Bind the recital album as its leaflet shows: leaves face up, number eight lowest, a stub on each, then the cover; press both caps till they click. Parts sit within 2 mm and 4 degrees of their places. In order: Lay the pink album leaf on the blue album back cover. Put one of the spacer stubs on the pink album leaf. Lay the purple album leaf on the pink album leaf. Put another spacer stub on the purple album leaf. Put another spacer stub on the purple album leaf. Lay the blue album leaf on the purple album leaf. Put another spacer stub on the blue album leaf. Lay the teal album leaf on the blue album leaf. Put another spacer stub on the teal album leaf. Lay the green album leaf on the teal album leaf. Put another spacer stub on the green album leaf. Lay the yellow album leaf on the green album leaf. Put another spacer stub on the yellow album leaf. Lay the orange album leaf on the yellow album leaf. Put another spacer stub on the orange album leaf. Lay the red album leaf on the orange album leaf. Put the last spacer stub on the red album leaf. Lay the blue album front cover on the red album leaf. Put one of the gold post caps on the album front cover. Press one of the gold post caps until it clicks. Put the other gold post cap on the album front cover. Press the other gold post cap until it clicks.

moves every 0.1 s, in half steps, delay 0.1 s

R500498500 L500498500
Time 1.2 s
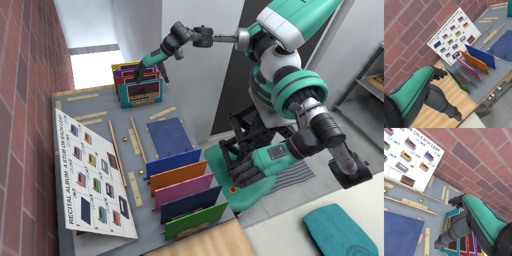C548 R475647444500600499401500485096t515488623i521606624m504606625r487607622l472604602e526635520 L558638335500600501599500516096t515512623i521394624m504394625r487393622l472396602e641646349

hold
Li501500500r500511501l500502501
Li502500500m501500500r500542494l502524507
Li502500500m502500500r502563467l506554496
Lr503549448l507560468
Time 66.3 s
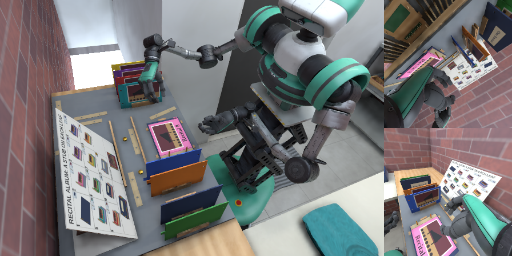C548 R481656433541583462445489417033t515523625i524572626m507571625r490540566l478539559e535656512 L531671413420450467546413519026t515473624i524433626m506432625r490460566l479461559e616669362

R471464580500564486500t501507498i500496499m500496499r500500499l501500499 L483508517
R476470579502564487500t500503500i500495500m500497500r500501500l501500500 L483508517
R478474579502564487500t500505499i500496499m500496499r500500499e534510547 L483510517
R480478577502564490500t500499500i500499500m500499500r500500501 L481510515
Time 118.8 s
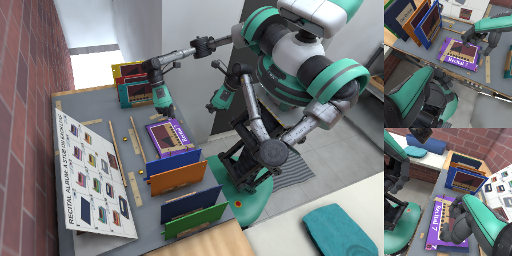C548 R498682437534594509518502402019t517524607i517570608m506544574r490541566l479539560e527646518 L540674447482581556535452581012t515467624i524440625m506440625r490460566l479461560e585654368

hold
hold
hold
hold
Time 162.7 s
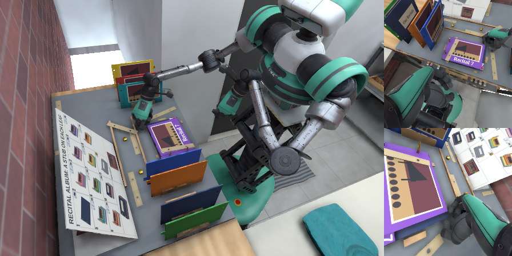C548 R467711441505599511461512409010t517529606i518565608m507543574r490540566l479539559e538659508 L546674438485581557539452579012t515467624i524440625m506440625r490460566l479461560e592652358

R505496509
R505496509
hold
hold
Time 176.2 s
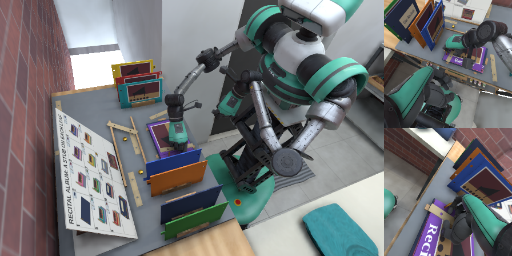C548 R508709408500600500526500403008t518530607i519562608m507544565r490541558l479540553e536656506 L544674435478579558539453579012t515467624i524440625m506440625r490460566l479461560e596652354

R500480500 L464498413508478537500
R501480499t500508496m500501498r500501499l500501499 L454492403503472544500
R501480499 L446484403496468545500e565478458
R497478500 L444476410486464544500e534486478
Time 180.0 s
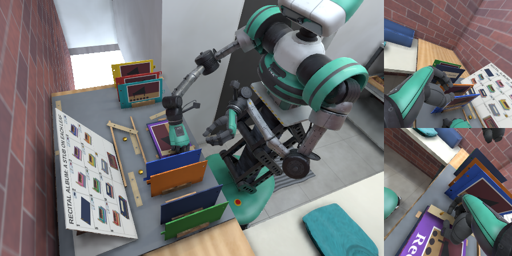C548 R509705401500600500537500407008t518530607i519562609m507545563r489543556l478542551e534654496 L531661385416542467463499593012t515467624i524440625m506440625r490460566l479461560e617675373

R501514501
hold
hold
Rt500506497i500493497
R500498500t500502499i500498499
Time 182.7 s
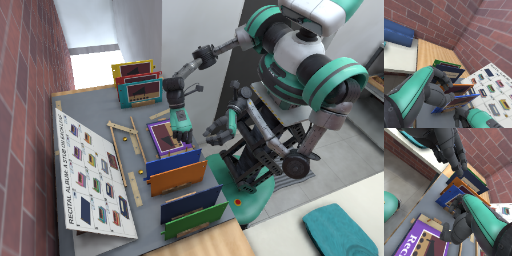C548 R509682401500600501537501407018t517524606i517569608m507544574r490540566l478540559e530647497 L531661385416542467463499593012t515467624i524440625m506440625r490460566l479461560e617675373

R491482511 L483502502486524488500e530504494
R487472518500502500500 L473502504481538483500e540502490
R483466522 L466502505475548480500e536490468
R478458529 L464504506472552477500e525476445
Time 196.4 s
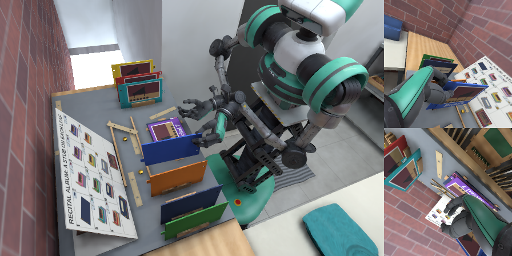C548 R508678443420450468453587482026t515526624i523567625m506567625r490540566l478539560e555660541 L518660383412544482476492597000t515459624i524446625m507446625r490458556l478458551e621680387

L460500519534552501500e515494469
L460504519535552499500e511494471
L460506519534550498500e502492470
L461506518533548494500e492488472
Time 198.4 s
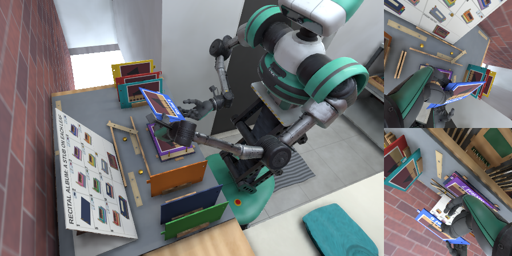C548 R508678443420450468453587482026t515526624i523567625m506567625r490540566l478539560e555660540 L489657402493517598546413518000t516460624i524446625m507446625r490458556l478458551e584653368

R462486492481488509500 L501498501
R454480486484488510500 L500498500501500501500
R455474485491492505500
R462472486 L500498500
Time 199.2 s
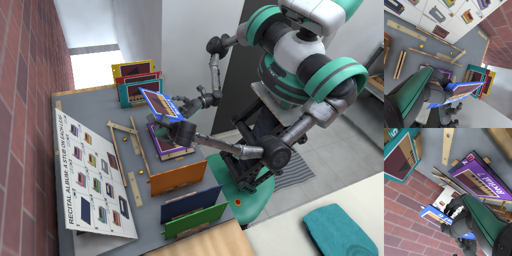C548 R495671439425442468450581469026t515526624i523567625m506567625r490540566l478539560e550657539 L489657402493517598547413518000t516460624i524446625m507446625r490458556l478458551e585654368

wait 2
Rt500502500i500498500m500498500
Rt500504500i500496500m500496500
Rt500504500m500495500
Rt500504500i500496500m500495500
Rt500503500i500496500m500495500 Lm499510495r500499500
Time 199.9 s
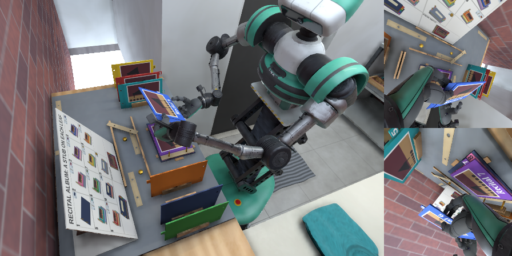C548 R495671439425442467451581469019t515530624i523564625m506563625r490540566l478539560e550657540 L489657402493517598547413518000t516460624i524446625m507446625r490458556l478458551e585654368

Rt500503500i500496500m500495500
Rt500504500i500496500m500495500
Ri500496500m500495500
Rt500504500i500496500m500495500
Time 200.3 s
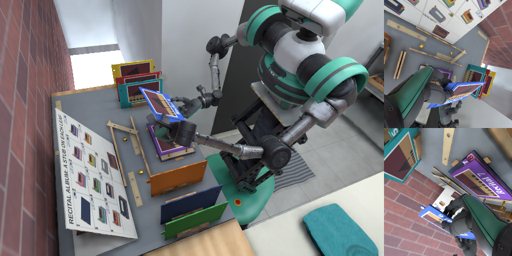C548 R495671439425442467451581469009t515534624i523559625m506557625r490540566l478539560e550657540 L489657402493517598547413518000t516459624i524446625m507446625r490457556l478458551e585654368

Rt499504500i500495500m500495500
Rt499504500i500495500m500499500
Rt500501500m500499499
Rt501509497i499497498m500494497r500500499l500500499
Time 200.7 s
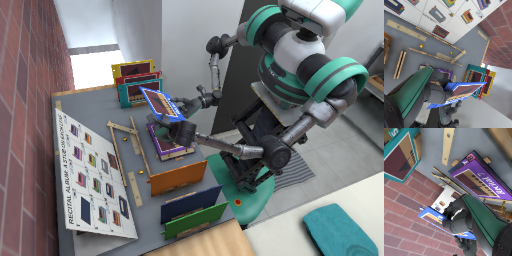C548 R495671439425442467451581469002t515536625i524553626m506553626r490540566l478539560e550657540 L489657402493517598547413518000t516459624i524446625m507446625r490457556l478458551e585654368

Rt502519492i498493496m499490494r500500497l501500497
Rt503525489i497490495m499487493
Rr500500497l501500497
Rr500500497
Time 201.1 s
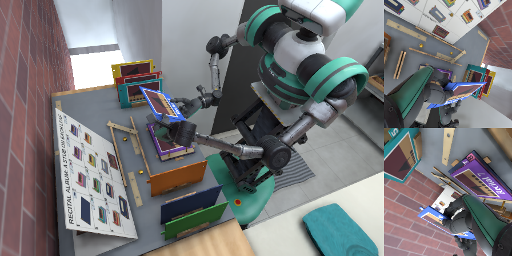C548 R495671439425442467451581469000t516539624i523552625m509552625r490540563l479539557e550657540 L489657402493517598547413518000t516460624i524446625m507446625r490457556l478458551e585654368

Rl500500498
Rr500500497l500500498
Lt501481492i498509496m499508496
Rr500501497l500501498 Lt500493498i499503499m500503499
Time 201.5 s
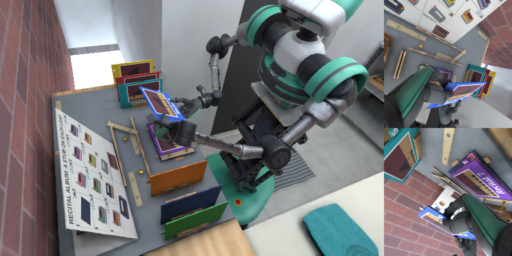C548 R495671439425442467451581469000t516539624i522552625m509552625r490540560l479540554e550657540 L489657402493517598547413518000t516460624i524446625m507446625r490457556l478458551e585654368

Lt500501500i500499500m500499500
Lt500501500i500499500
Rm496487493r500501499l500501498 Lt500501500i500498500m500498500
Lt500501500i500498500m500497500
Lt500505500i500495500m500494500r500501501l500501501
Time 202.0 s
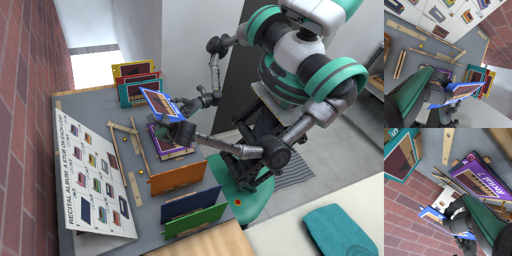C548 R495671439425442467451581469000t516539624i522552625m509552625r490541557l478541552e550657540 L489657402493517598547413518003t516462625i524444625m507445625r490457556l478458551e585654368

Ri499491496r499501499 Lt500507500i500494500m500493500r500500503
Lr500501504l501502505
Lr500502507l501501504
Lm499499500
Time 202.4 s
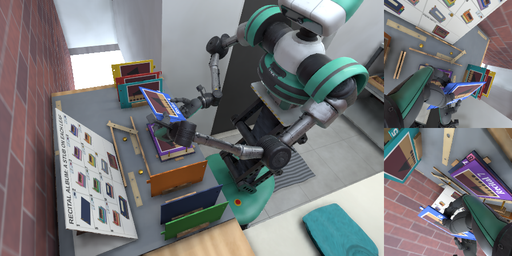C548 R495671439425442467451581469000t516539624i523552625m509552625r490542556l478541551e550657540 L489657402493517598547413518016t515468625i524438625m507437625r490458559l478460553e585654368

Lr500501505l500500502
L502496496r500500502
L502492473r500500502l500500502
L505488445l500500502
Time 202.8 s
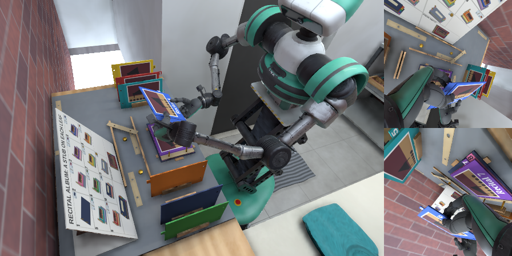C548 R495671439425442467451581469000t516539624i523552624m509552625r490542556l478541551e550657540 L489657402493517598547413518017t515469625i524437625m506436625r490460565l478460557e585654368

L514482425497498497500
L529474423494498494500
L563470462489496488500l501500501
R506500500501502499500i498492497m496486493r500501500 L595470509482492478500e557520459
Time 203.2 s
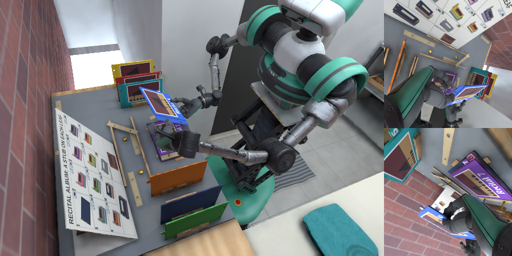C548 R495671439425442467451581469000t516539624i523552624m509552625r490542556l478541551e550657540 L492654387492519598544413520017t515469625i524437625m506436625r490460566l478460559e586650362

R523512498507510493500 L603486553477490470500e563508448
R540526492516516488500 L594508578474490467500e549490450
R550538483526520475500 L573538588465486464500e522478465
R552544473530520465500 L550562587457484464500e489462477
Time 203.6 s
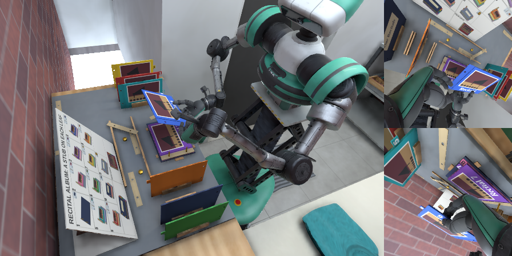C548 R499675438421448469453585477000t516539624i523552625m509552625r490543556l478541551e552661537 L512652396490536593525411538017t515469625i524437625m506436625r490460566l479460559e598651352

R543538481529514458500 L527580577450482468500e462454492
R530526496525506457500 L510586560448482472500e445454511
R518516507516500465500 L501572538459486481500e453466517
R510512510509498475500 L497554520476492490500e471488516
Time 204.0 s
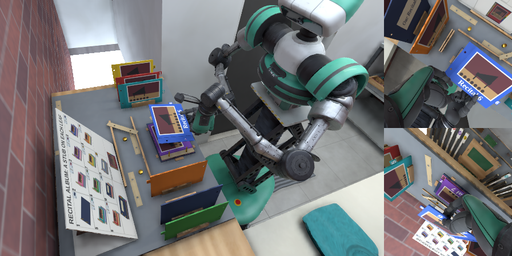C548 R508684435407480469479598501000t516539624i523552625m509552625r490543556l478541551e554667528 L519670411491569572497427569018t515469625i524437625m506436625r490460566l479460559e591642350

R503506506t502524489m496486491 L498528507490496496500
R500500500500500497500
L501498499
Rm498488493
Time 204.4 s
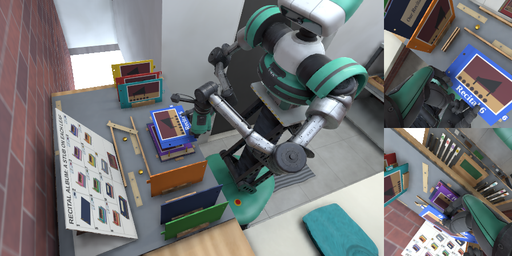C548 R509687436406492468490599505000t516539624i523553625m507551625r490543556l478541551e554666529 L519677413492577564491436576018t515469625i524437625m506436625r490460566l479460559e587640352

hold
hold
hold
hold
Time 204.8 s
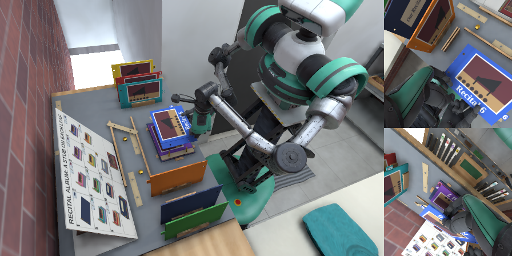C548 R509687436406492468490599505000t516539624i523553625m507552625r490543556l478541551e554666529 L519678413492577564491436576018t515469625i524437625m506436625r490460566l479460559e587640352

R497510503507498504500 L500518500t500498500i500502500m500502500
R491522505514496509500 L499538501t500492498i499504499m500503499r500500499
R491526505515496510500 L497542500t499497500i500502500m500502500
R493522504513496510500 L499536499t500496499i500502500m500501500
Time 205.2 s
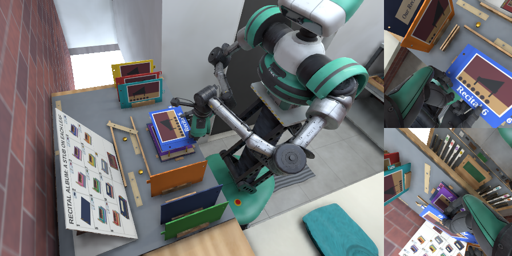C548 R508690437407490466486598512000t516539624i523553625m507552625r490543556l478541551e554666529 L519683413492576564491436576011t515465624i523440625m506439625r490460566l479460559e588642353

R494512503 L500522500t501489496i499506498m500505498r500500498l500500498
Lt500499500i500501500m500501500r499500500l500501500
R501498501500500500500 Lt500494498i500503499m500503499r500500499l500500499
Lt499507502i501497501m500499501r500500501l500500501
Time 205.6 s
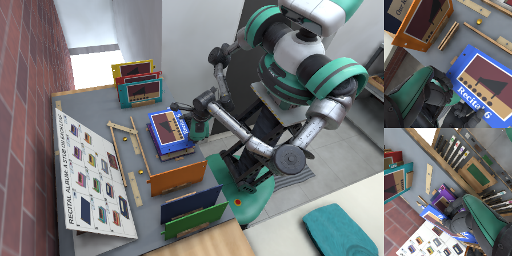C548 R507693437407489464482597516000t516539624i523553625m507552625r490543556l478541551e554666529 L519687413492576564491436576003t516460623i523443625m506441624r490460565l479461559e589644353

Ll500500501
R500496500
hold
hold
R499504499 L501512499
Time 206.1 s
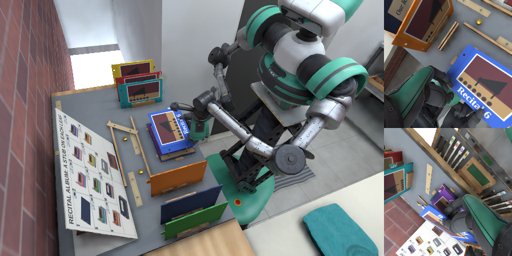C548 R507693437407489464482597516000t516539624i523553625m507552625r490543556l478541551e554666529 L519687413492576564491436576009t515465624i524441625m506441625r490460566l479461559e589644353

R500510497 L501526499
R500510497 L501532499
R501508499 L501528499
Rt501524489m498488494 L501518499
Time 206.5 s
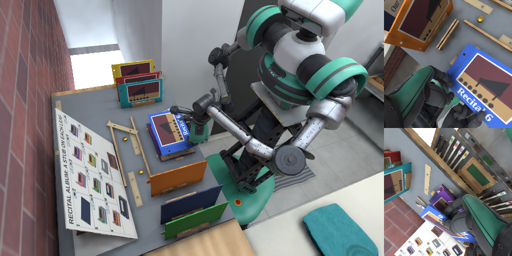C548 R507695437407489464482597516000t516539624i523553625m507552625r490543556l478541551e554667529 L519692413492576564491436576009t515465624i524441625m506441625r490460566l479461559e590645353

hold
R500498500m500490495 L501498501
Rm504493497
hold
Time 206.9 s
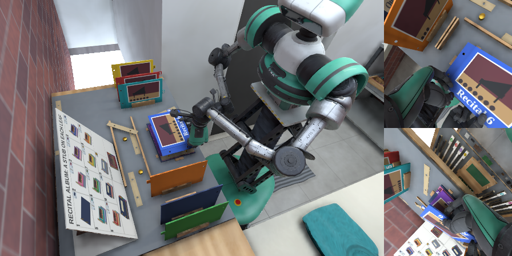C548 R507696437407489464482597516000t515539624i523553625m502552625r490543556l478541551e555667529 L519695413492576564491436576009t515465624i524441625m506441625r490460566l479461559e590646354

Rm501489494
Rt500523490m499487493
hold
hold
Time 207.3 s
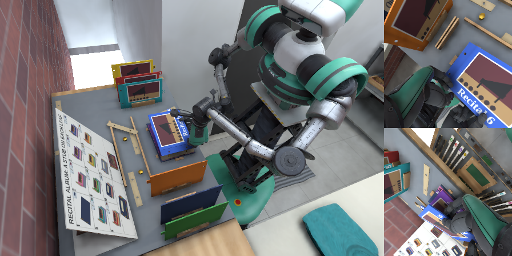C548 R507696437407489464482597516000t516539624i523553625m508552625r490543556l478541551e555667529 L519695413492576564491436576009t515465624i524441625m506441625r490460566l479461559e590646354

Rm496486492
hold
R500496503
Rm498487493
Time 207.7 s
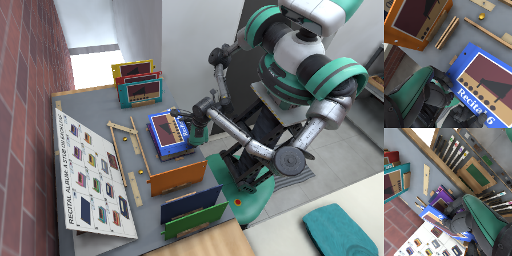C548 R507696437407489464482597516000t516539624i523553625m507552625r490543556l478541551e555667529 L519695413492576564491436576009t515465624i524441625m506441625r490460566l479461559e590646354

hold
Rm500489494
Rt502524489m504493497
Rt501512495i499496498m502496498 L500502500
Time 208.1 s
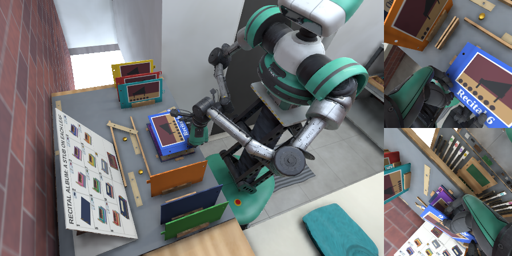C548 R507696437407489464482597516000t515539624i523553625m503552625r490543556l478541551e555667529 L519695413492576564491436576009t515465624i524441625m506441625r490460566l479461559e590646354

Rt500499500i499500500m497499499 L500508500
R499498501500502494500i500501500m496499499 L500510503
R500500503500502483500t500499500i500502500m498500500 L500508503
R501502507499500467500t500499500i500502500m499501500
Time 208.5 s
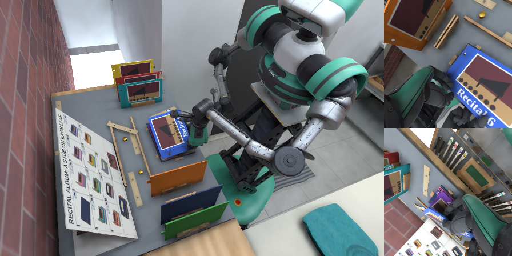C548 R507696437407492465486598516003t514536624i523554625m501554626r490543556l478541551e554667529 L519696413492576564491436576009t515465624i524441625m506441625r490460566l479461559e590647354

R500504511500500453500t500498500i500504500m500502499 L500500500
R498504516501500449500t500497500i500504500m500504499r500499502l500499501
R498504521504500449500t500498500m501504499
R499506531507500455500l500500501
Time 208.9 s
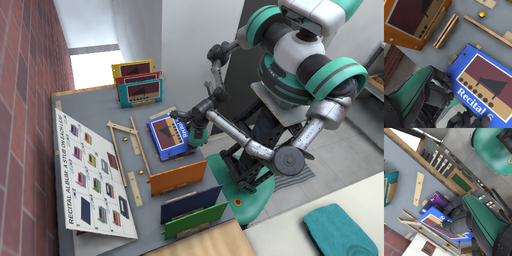C548 R507699440409523465519597516009t514534624i523559625m500558625r490542557l478541551e552664531 L519697413492576564491436576009t515465624i524441625m506441625r490460566l479461559e591647354

R498508541509500466500m501501500l501500501 L500496500
R499508551509500478500m500499500 L501480499
R502508557505500487500 L500454497e493482493
R510500560502500493500 L492430489
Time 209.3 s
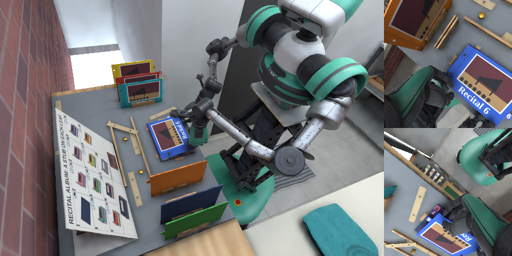C548 R507701450417545466540589522011t514534624i523560625m501559625r490542558l478541552e550659537 L519694413492576564491435576009t515465624i524441625m506441625r490460566l479461559e590647354

R520488558m502500500r500500502l500499503 L481412471
R526466550t501500500i501500500m503501500l500499504 L477416467
R525436537i501501500m503501500r500497504l500499502 L481438471
R519428526m503501500r500498504l500500502 L489462483
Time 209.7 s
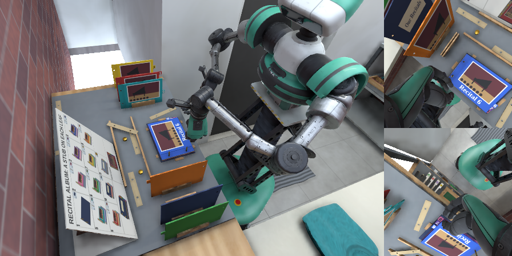C548 R511697461418547466541588522011t515533624i524560625m504559625r490542560l478539556e553651549 L515678408492577564491436576009t515465624i524441625m506441625r490460566l479461559e587640352

R512438519r500499505 L496482493
R508460511r500500502l501500502
R503482506r500500502l501500502
hold
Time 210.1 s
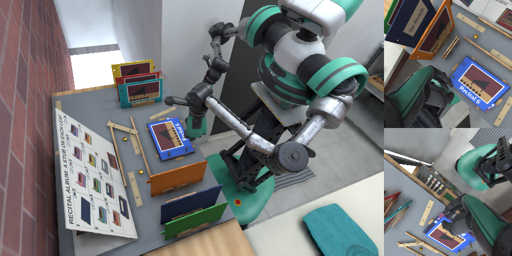C548 R514686465418547467541588522012t515534624i524560625m506560625r490540565l478539557e552645554 L514674406492576564491436576009t515465624i524441625m506441625r490460566l479461559e586638351

Rl500500502
hold
L500498500
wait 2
Rt500498501i500502501
Rt499489502i499513503m500495496
Rt499474503i497528503m499483476
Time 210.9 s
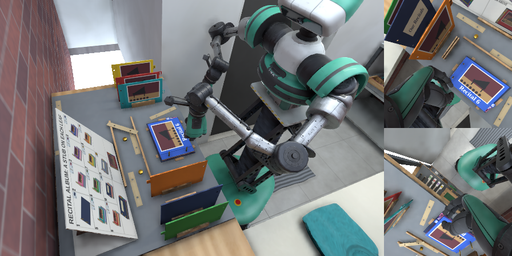C548 R514686465418547467541588522014t515532625i524562626m506559625r490540566l478539560e552645554 L514675406492576564491436576009t515465624i524441625m506441625r490460566l479461559e586638351

Rt501465500i495536499m500483460
Rt501467496i496530495m500493460
Ri494516495m501500478
hold
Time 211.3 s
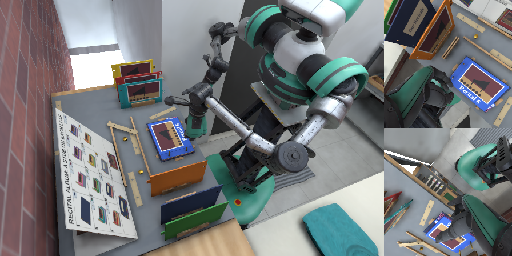C548 R514686465418547467541588522063t515494625i519601626m506543580r490540566l478539560e552645554 L514674406492576564491436576009t515465624i524441625m506441625r490460566l479461559e586638351

Rm501501496
Rm500501497
hold
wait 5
R482496490492512494500t500509501i500497500 L503496497
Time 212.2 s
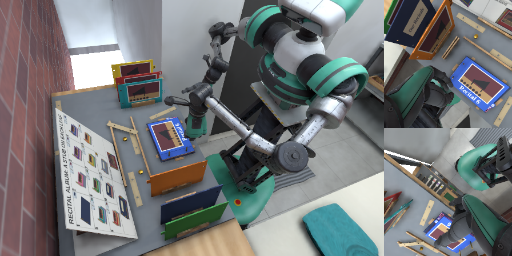C548 R514686465418547467541588522069t515488623i515601625m506544574r490540566l478539560e552645554 L514675406492576564491436576009t515465624i524441625m506441625r490460566l479461559e586638351

R459496478483524488500t500514501i500492500 L506496494500500503500
R440496469476536481500t500514499i500491500 L509496492501500504500
R427498462471546478500t500512493i500494498 L510496490503500506500
R419500459467550477500t501513485i500492490 L514494489503500506500
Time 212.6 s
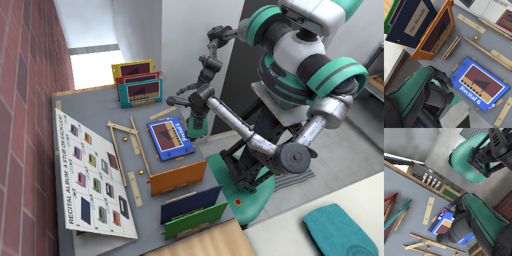C548 R506686461417551475551586505051t515502624i515592626m506544574r490540566l478539560e549649548 L515674405491576564492435576009t515465624i524441625m506441625r490460566l479461559e588638350

R417502460465552478500t500510485i500489483 L517492489504500507500
R416504461467554479500t501510490i501490485 L520490489506500506500
R416506461468554481500t500504496i501491492 L524488491
R416508464466554482500t500503498i500497497 L524486491503500500500
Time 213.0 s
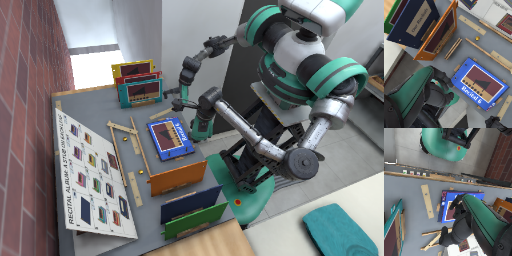C548 R488687453421561493559572462030t516516608i516578610m506544574r490540566l478539560e545656535 L518673403487574566495433574009t515465624i524441625m506441625r490460566l479461559e594639346

R414510466466554485500t500505499i500496499 L526486489500500497500
R414510466466556485500t500504500i500496500 L526486489499500496500
R417510466466556485500 L523486489497500494500
R420508469468556487500t500498500i500499500 L520488489497500494500
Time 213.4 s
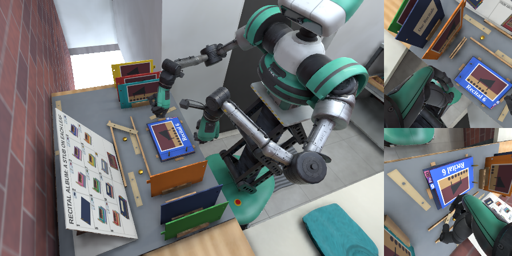C548 R470690446431572508543550425021t516522606i517572607m506544574r490540566l478539560e541659520 L524670400488574566494433574009t515465624i524441625m506441625r490460566l479461559e598638343

R421508470466556488500t501503499i501495498m500500498r500501498l501500498 L520488489497502494500e510490490
R423508471465556489500t500501500i500499500m501500500r500501500l501500500 L517490492e510486487
R424508470466554491500t500503499i500496499m500500499r500500499l500500499 L516490493497500497500e509484489
R428510472466554491500t500499500i500502501m500500501r500500501l500500501 L513492493497500497500e507486490
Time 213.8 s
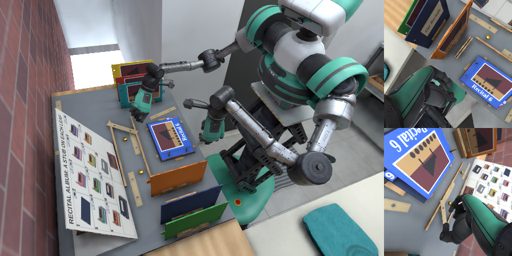C548 R453693439446583515510524403017t517524606i517568607m506544573r490541565l479539559e538658506 L528668398491575565492434575009t515465624i524441625m506441625r490460566l479461559e599635341

R436510473468550492500 L509492495e506486492
R452520482475538497500r500500501 L507496496499500499500
R469522488483526500500e495492486 L506496497
R485512495 L504496499
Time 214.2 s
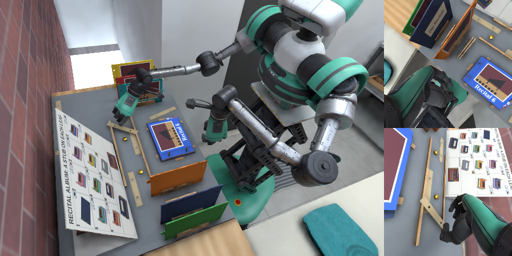C548 R441697433457590512476502403019t517523606i517570608m506544574r490540566l479539560e535654494 L530667397492576564491436576009t515465624i524441625m506441625r490460566l479461559e601632339

R494502503497504503500
R500498503 L501496501
hold
hold
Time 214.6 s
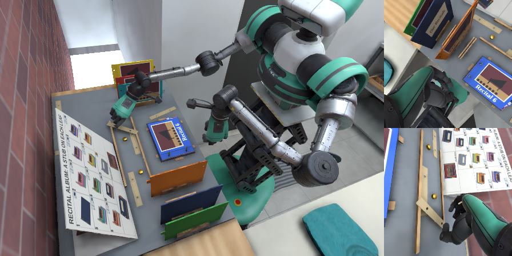C548 R439699432458590511471498404019t517523606i517570608m506544574r490540566l479539560e534654494 L531667397492577564491436576009t515465624i524441625m506441625r490460566l479461559e601632339

hold
R501516501
R501534501
R501542501
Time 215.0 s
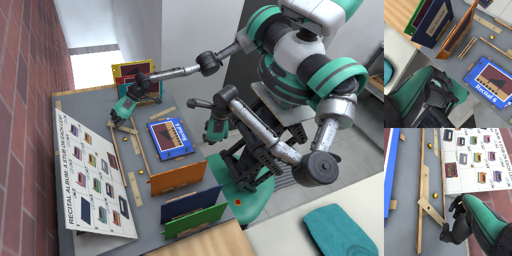C548 R439702432458590511471498404019t517523606i517570608m506544574r490540566l479539560e535654494 L531667397492577564491436576009t515465624i524441625m506441625r490460566l479461559e601632339

R501536501
R501528501
R501520501
R500508500
